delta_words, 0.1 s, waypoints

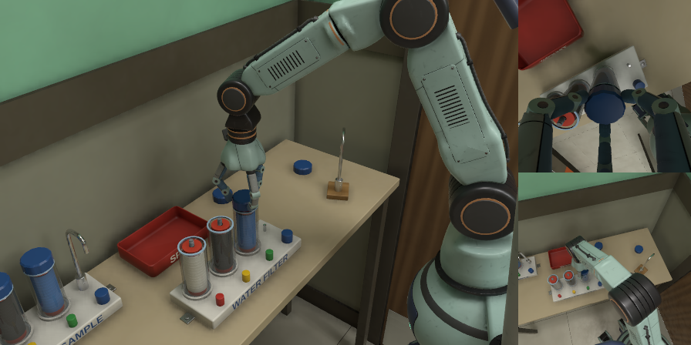R -46 623 871, 0 100 0, 100 0 -10, 51, tips 0 -34 146, 29 17 146, -28 17 146. Base. Camera 1619, -1 54 84, 100 2 0

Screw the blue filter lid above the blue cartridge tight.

R left 1 up 1 tipaway 0 open 7t500495500i504502500m496503500 B500500500
